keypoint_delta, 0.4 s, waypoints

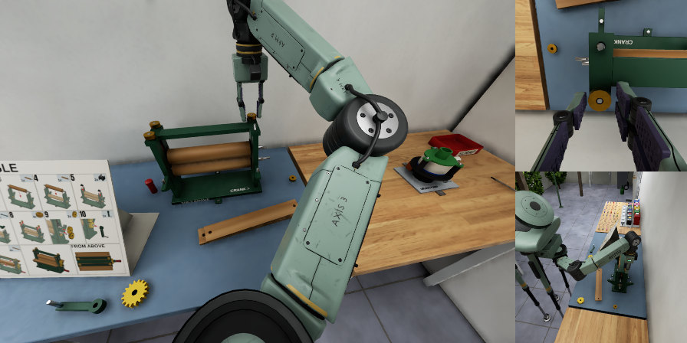R -20 239 520, 0 100 0, -98 0 -20, 36. Base. Camera 514, 0 68 73, 100 0 0

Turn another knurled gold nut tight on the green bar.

R501500499483500487516500515
